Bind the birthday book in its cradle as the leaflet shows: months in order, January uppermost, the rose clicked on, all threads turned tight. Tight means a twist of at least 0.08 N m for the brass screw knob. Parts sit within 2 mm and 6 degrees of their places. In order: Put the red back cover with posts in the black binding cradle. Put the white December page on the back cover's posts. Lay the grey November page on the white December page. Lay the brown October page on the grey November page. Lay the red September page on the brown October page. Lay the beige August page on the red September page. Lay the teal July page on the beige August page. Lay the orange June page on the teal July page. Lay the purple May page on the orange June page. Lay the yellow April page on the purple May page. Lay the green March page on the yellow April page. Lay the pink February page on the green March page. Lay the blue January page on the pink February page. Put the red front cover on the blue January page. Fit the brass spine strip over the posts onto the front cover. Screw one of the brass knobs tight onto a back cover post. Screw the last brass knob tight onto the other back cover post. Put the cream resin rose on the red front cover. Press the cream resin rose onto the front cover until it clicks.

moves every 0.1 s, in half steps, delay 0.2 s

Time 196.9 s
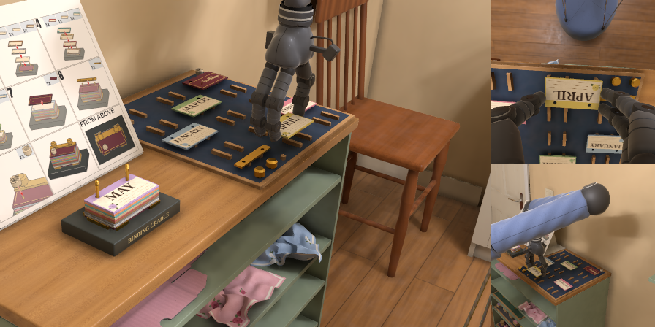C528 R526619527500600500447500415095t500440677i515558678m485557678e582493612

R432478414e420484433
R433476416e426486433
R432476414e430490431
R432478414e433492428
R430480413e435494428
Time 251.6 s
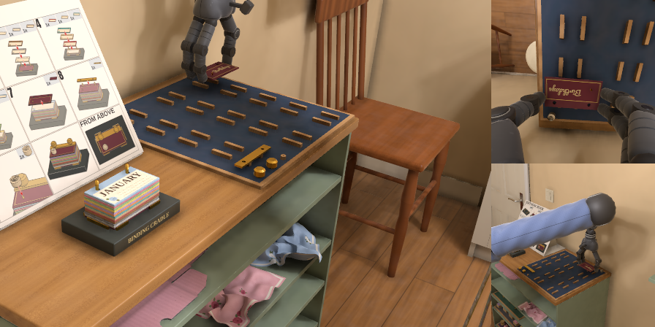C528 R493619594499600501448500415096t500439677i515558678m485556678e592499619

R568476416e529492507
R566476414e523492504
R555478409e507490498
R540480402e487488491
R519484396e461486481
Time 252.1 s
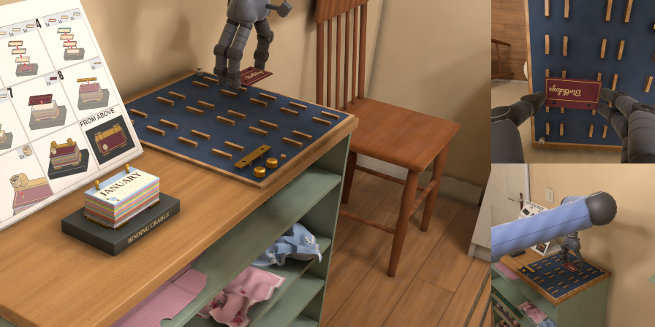C528 R511613572499600501448500415096t500439677i515558678m485556678e601495621

R500488392e442484472
R483490390e427480461
R470492392e420482455
R465492396e417488452
R463494394e417492449
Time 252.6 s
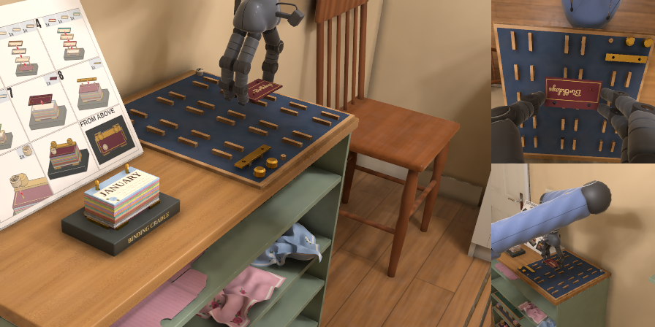C528 R512610545500600501448501415096t500439677i515558678m485556678e589489614

R465494396e419492446
R465494396e422494443
R464492397e425496440
R465494396e426496436
R465494396e429498436
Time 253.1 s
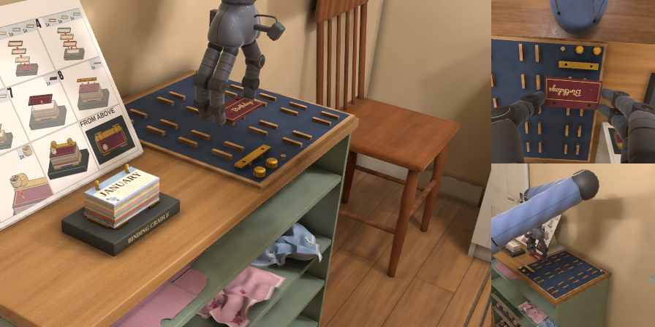C528 R502609518500600501448501415096t500439677i515558678m485556678e566484598

R464494397e431500433
R462494399e434502430
R461496400e437504427
R455498403e438506425
R448498405e441508425
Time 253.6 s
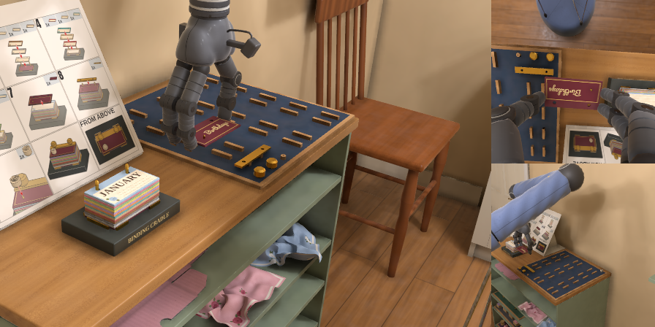C528 R491608491500600501448501415096t500439677i515558678m485556678e546483578

R444500407e442510421
R442502412e448514423
R446502422e455516430
R454504434e464514441
R466502451e474512455
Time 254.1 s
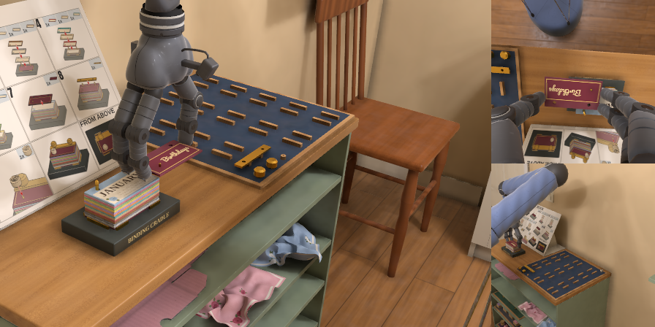C528 R476609467501600501448501415096t500439677i515558678m485556678e529484556

R478502464e481510470
R489502479e489508485
R494500489
R498500493
hold
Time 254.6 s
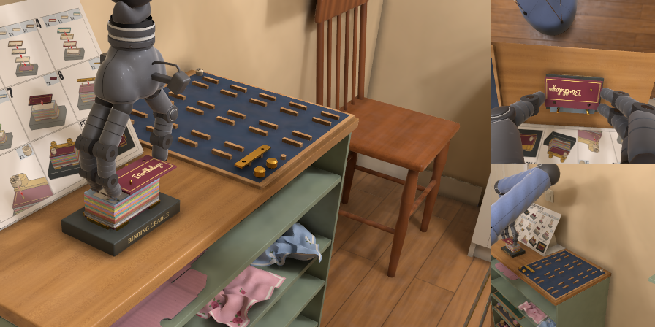C528 R469610457500600500448501415096t500439677i515558678m485556678e523486544

hold
hold
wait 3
R496496502500498500500
R490496505500496500500
R485498508
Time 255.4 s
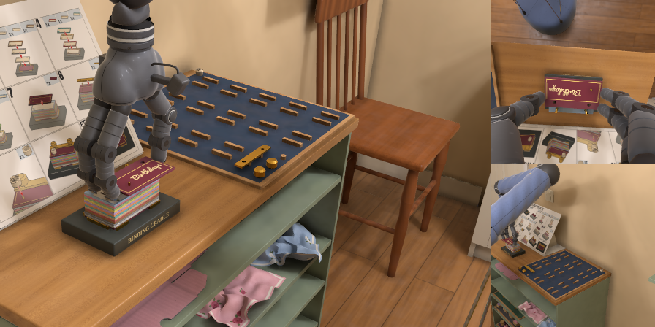C528 R469610457500600500448500415096t500439677i515558678m485556678e522486543

R482502508
R482502508
R486502506
R490502505
R496504502
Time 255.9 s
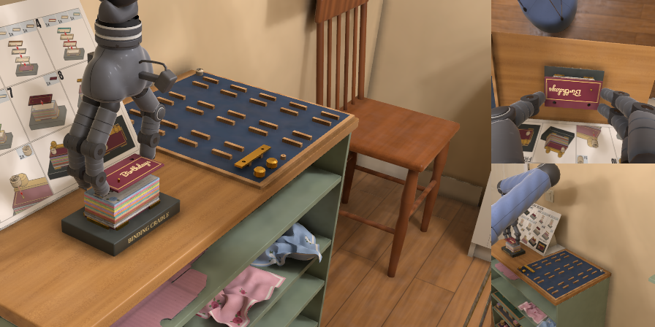C528 R464611459500600500449500414096t500439677i515558678m485556678e522487544

R499504499
R500504497
R500504497
R501504499
R501504499
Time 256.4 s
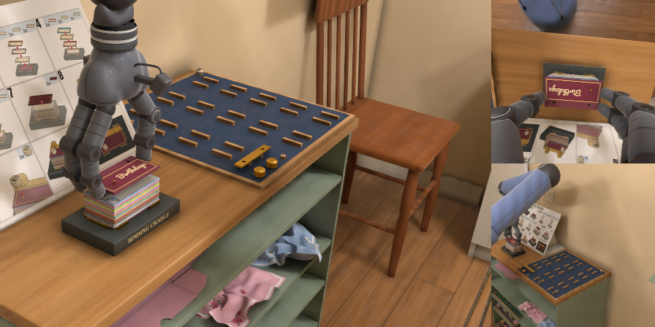C528 R463612460500600500449500414096t500439677i515558678m485556678e522488544

R500504500
R500504497
hold
R503500494
R504500496
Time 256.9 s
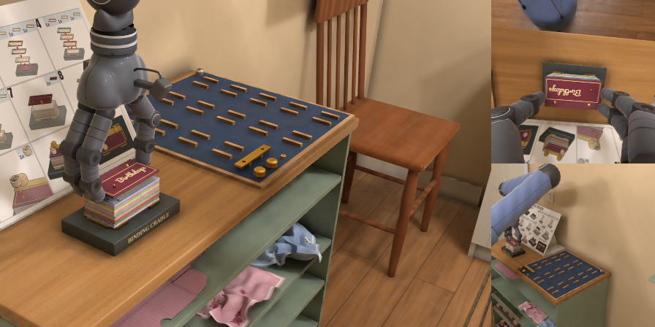C528 R463614460500600500449500414096t500439677i515558678m485556678e521489544

R504500498
R501500501
hold
R499500499
R500502497
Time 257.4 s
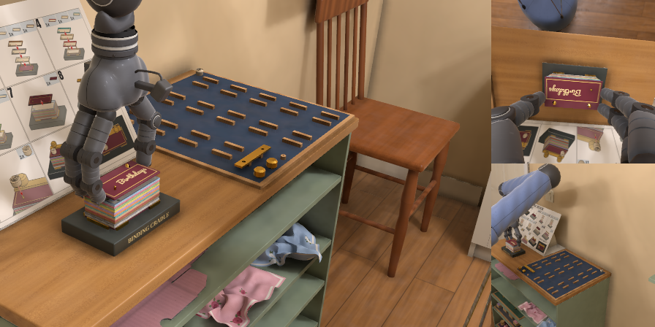C528 R463614460500600500449500414096t500439677i515558678m485557678e521489544

R501502496
hold
R503500497
hold
R501500499
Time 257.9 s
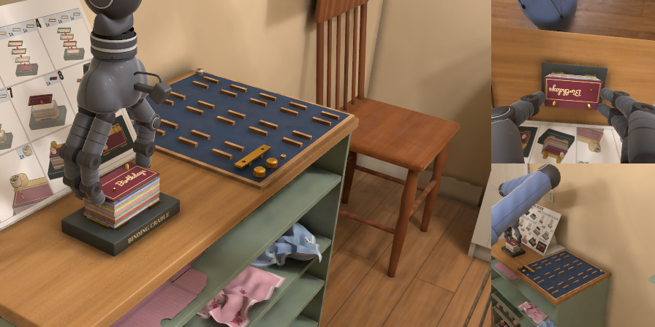C528 R463615460500600500449500414096t500439677i515558678m485557678e521490544

hold
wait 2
R501500499e500500497
R501504499t500507500i500497500m500493500
Rt500502500i500499500m500498500
Rt500499500i500501500m500501500
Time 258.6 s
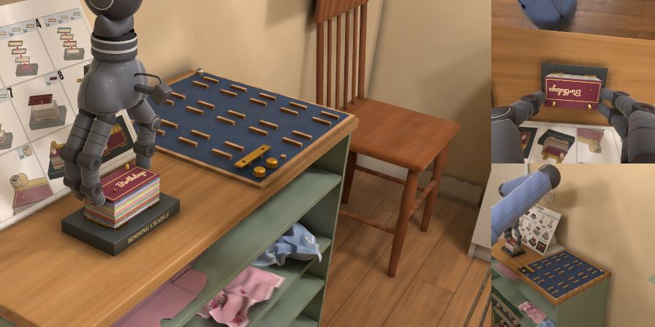C528 R463615460500600500449500414096t500439677i515558678m485557678e521490544

Rt500498500i500502500m500502500
Rt500497500i500504500m500503500
Rt500497500m500503500
Rt500498500i500503500m500504500
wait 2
Rt500501500
hold
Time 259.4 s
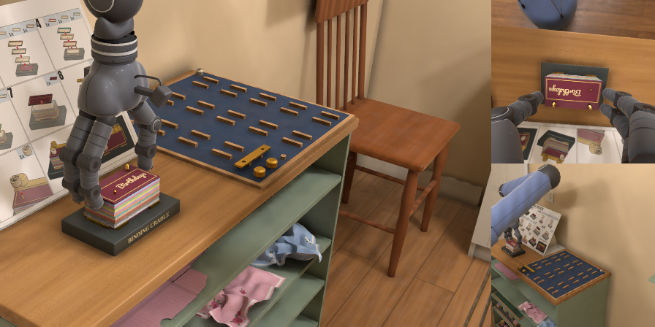C528 R463616460500600500449500414105t500435677i515562678m485562678e521490544

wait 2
R503486497
R504472501
R519460517
R539458538
R560474559m500501500e542478567
R570496571e545490578
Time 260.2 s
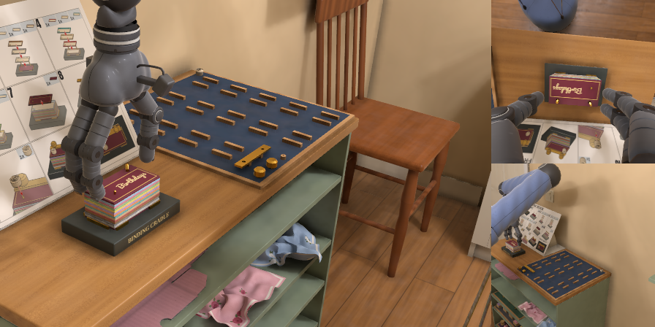C528 R464611462500600500449500414104t500436677i515562678m485562678e523487546

R576508577500502500500e547500585
R576514577501504499500e547508585
R575516575500506497500e548512581
R575520575500510497500e552516582
R575520575501510499500e555516579
